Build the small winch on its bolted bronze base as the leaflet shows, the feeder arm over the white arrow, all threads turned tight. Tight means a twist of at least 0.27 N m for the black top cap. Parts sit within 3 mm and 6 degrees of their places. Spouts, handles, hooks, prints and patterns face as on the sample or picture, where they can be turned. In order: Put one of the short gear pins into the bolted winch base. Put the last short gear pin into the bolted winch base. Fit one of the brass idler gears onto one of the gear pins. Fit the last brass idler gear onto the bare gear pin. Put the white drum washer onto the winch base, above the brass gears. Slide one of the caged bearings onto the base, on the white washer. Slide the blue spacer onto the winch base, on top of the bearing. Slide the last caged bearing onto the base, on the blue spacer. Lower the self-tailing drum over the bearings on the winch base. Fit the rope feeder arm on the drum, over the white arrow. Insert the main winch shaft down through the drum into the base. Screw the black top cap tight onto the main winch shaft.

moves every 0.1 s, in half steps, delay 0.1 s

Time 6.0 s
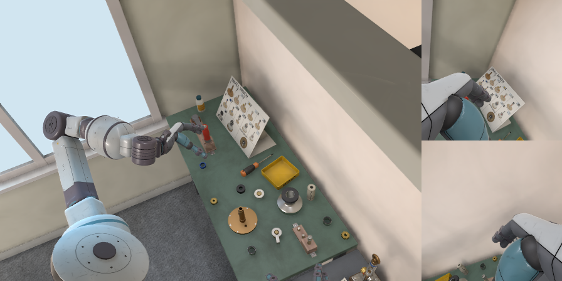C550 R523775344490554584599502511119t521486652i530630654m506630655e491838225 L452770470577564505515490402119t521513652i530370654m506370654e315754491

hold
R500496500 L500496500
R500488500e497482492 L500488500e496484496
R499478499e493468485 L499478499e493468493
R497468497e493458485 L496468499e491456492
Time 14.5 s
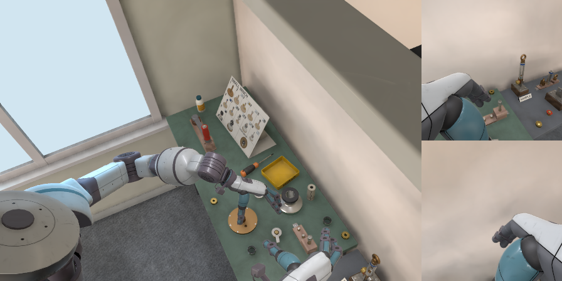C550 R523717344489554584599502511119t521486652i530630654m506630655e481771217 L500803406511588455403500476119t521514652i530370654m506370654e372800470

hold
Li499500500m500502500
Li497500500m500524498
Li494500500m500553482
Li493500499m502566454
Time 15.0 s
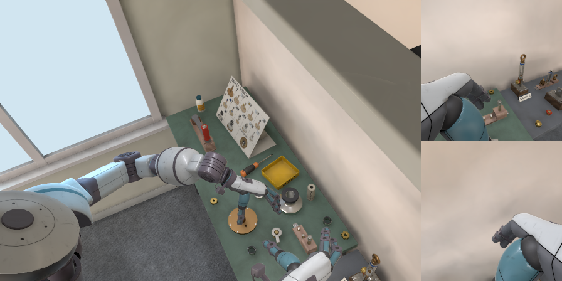C550 R523717344489554584599502511119t521486652i530630654m506630655e481771217 L500803406511588455403500476109t521514652i527370653m506397651e372800470

Lm503549449
Lm502522463
hold
Lm500502492
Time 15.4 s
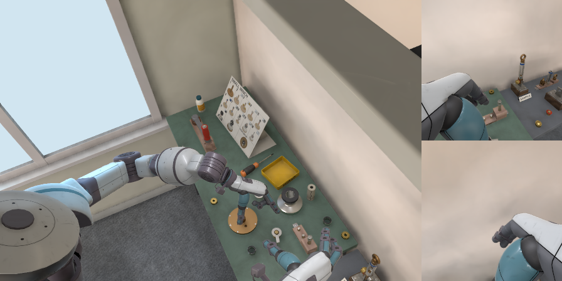C550 R523717344489554584599502511119t521486652i530630654m506630655e481771217 L500803406511588455403500476083t521514652i522374654m508446599e372800470

Li499501500m500500494
R497514500497498500500 L503502500t500497501i499504501
R496534499493492499500 L507506501t500493501i500507500
R493560499486484497500 L511510500501498501500t500490501i500507499
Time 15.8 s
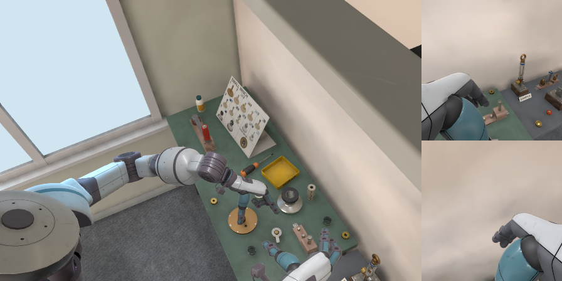C550 R522720344488556582599502514119t521486652i530630654m506630655e480772216 L501803406511588455403500476077t522511653i521380656m508446593e372801470

R487582499480476495500 L517512500503498500500t500489501i500508499
R484594499477474495500 L521516501503498500500t500490500i500508499
R484598499477474492500 L523520502504496501500t500490500i500509500
R489600500477472492500 L526520502504496501500t500489500i500510496
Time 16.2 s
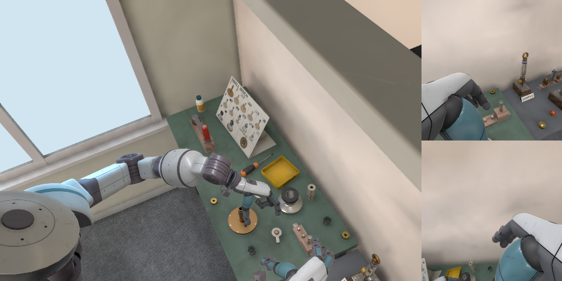C550 R519740343477569569595501531119t521486652i530630654m506630655e474775211 L505807407511589457403500474058t522497653i522392654m508446593e375802468

R492600500477472489500 L530522504506498500500t500490499i501511490
R490600502477472489500 L531526502506498500500t500490493i502510485
R492600503479474488500 L530526504504496501500t502490486i503509485
R492598503481474488500 L530526504504496501500t502490483i502509491
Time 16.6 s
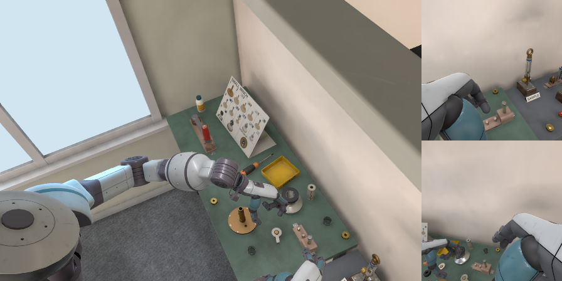C550 R517763343471581551587500550119t521486652i530630654m506630655e471778209 L511812407511591460404500472036t523483647i524406639m508446593e380803465

R490596502481474488500 L530526504507496501500t502494487i502509496
R492582500486480489500 L528528502507496501500t500493492i501509499
R494560500491488492500 L528528502506496500500t500492497
R497534500 L528526502504496501500t500490499i501505500
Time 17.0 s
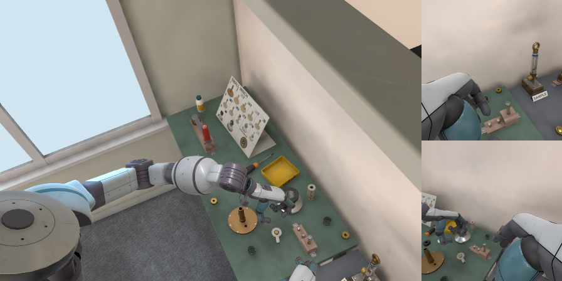C550 R515781342471588537578499563119t521486652i530630654m506630655e469781209 L518818408511593464405500470022t524473633i526417635m508446593e385805462

R500512500 L527528504504496501500t500492500i500503500
L528528502506498500500t500498500i500502500
L528530502506498500500t500499500
L527528504504496501500t500498500
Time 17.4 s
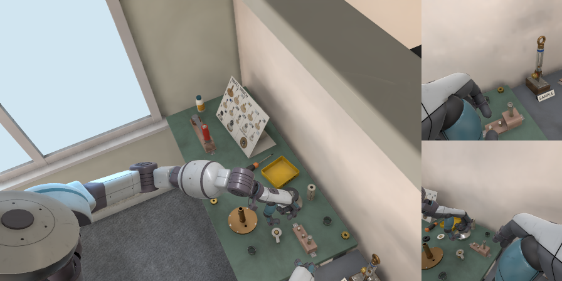C550 R515782342471588537578499563119t521486652i530630654m506630655e468781209 L524824409511594467405500468014t524467633i526420635m508446593e389806459

L526530502504496501500t500500499
L526530502507496501500t500498499i500503499m500500499
L527530504507496501500t500499500i500501500m501500500
L527528501504496501500t500499500i500502500
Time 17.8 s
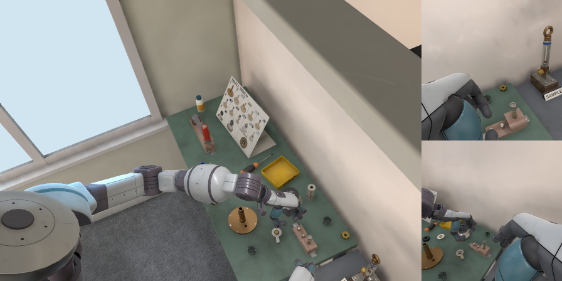C550 R515782342471588537578499563119t521486652i530630654m506630655e468781209 L529831410511595471406500465011t524465633i526421635m508446592e393807455

L526530502504496501500t501496499i501503499m500500497e520498488
L524532501506496500500t500499500i500499500m499500500
L524532501506498500500
L523534500504498501500m500500502
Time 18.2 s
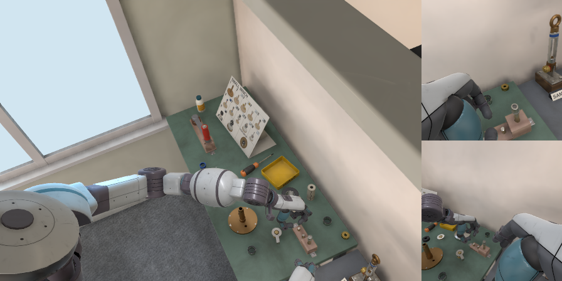C550 R515782342471588537578499563119t521486652i530630654m506630655e468781209 L535838410510596475407500463009t524463633i526421635m508446592e397807452

L521532501504496501500
L518534498506496503500
L516536498506496503500
L513532498506496500500
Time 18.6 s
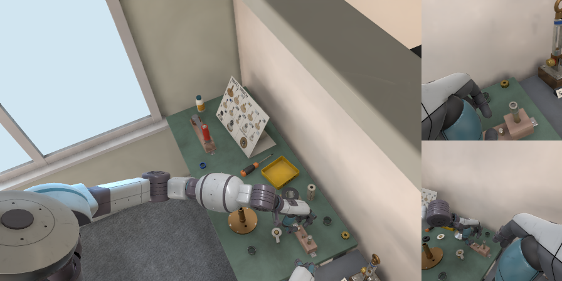C550 R515782342471588537578499563119t521486652i530630654m506630655e468781209 L539845410509597478408500461010t524464633i526420635m508446593e401808448

L508530497
L506526497503498500500
L504522498
L503518497
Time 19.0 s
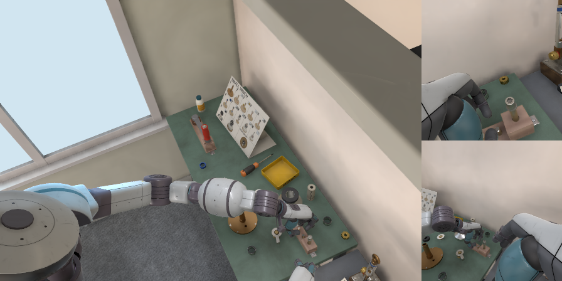C550 R515782342471588537578499563119t521486652i530630654m506630655e468781209 L541851410509598480409500459010t524464633i526420635m508446593e402810445

L500514497
L500508497
hold
hold
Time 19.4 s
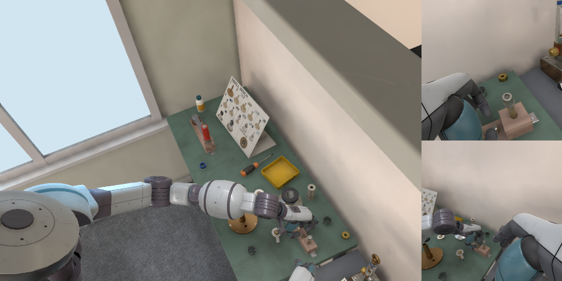C550 R515782342471588537578499563119t521486652i530630654m506630655e468781209 L541853409509598480409500459010t524464633i526420635m508446593e402811445

L501502499
L504516498
L506530497
L504532498
L503524500e501500499
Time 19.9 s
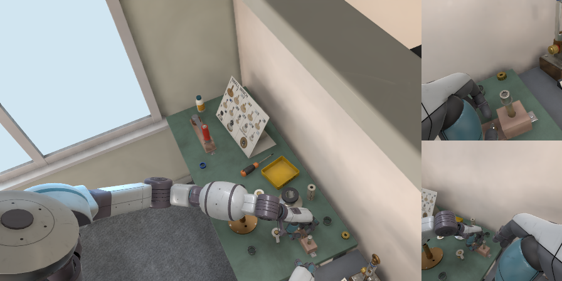C550 R515782342471588537578499563119t521486652i530630654m506630655e468781208 L541857409509598480409500459010t524464633i526420635m508446593e402812443

L501514501e501498501
hold
hold
hold
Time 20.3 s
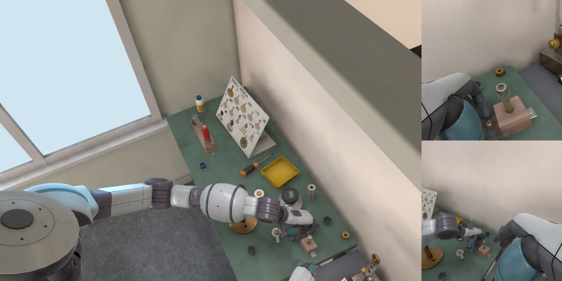C550 R515782342471588537578499563119t521486652i530630654m506630655e468781209 L542860409509598480409500459010t524464633i526420635m508446593e402812443

Lt500498500i500501500
Lt500494500i500505500
Lt500495500
Li501505500
Lt500498500i501505500
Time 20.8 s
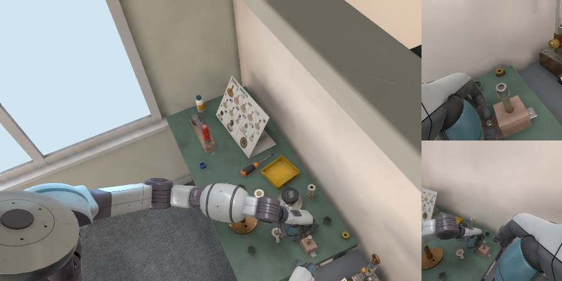C550 R515782342471588537578499563119t521486652i530630654m506630655e468781209 L542860409509598480409500459003t524459633i526425635m508446593e402812443

Lt500498500i501505500
Lt500497500i500505500
Lt500497500i500505500
Lt500500499i500501499
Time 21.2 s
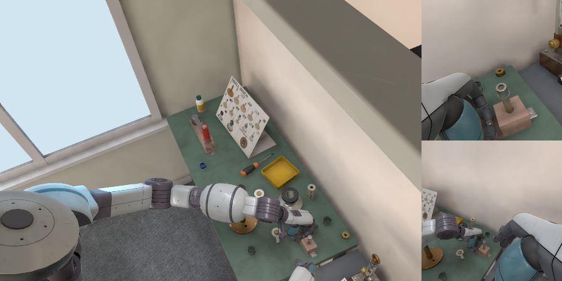C550 R515782342471588537578499563119t521486652i530630654m506630655e468781209 L542860409509598480409500459000t524457633i527430636m508446593e402812443

Lt500498498i500502498m500500498
L500498500t501497498i501502498m500501496
L500478500
L497458500t501496499i501504499m500500496
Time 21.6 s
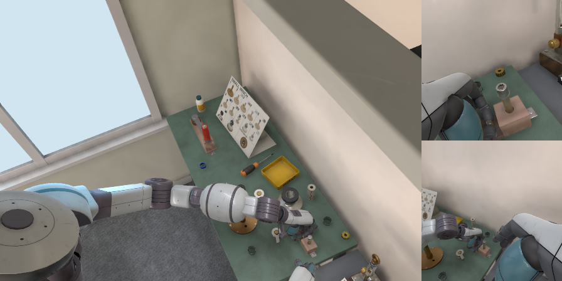C550 R515782342471588537578499563119t521486652i530630654m506630655e468781209 L542859409509598480409500459000t524457633i527430635m509446590e402812443

L490442502t500496499m500500496
L479440508m500500496
L457452528501502501500m500500496
L436472549500506503500m500500496e442486558
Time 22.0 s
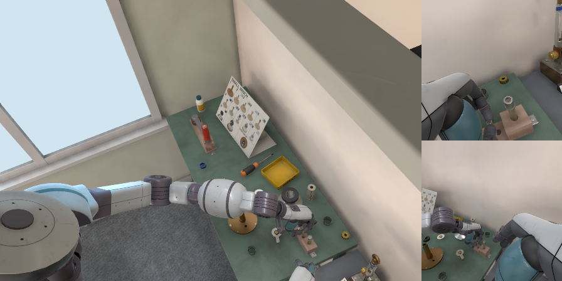C550 R515782342471588537578499563119t521486652i530630654m506630655e468781208 L539847410510598481409501459000t524457633i528431635m509446585e399809448

L424488565499510501500e424484568
L420494572497512500500m500500496e415480568
L417502573499514501500e409476566
L418502571499516501500
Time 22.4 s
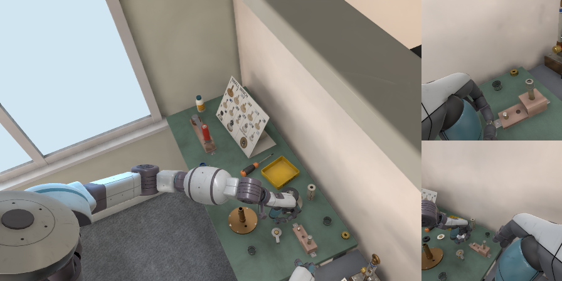C550 R515782342471588537578499563119t521486652i530630654m506630655e468781208 L522845424508598480406501466000t524456633i528431635m509446581e381805463

L417502570499516501500m500498499
L414504570499514501500
L408504564499514501500
L406504557499514501500
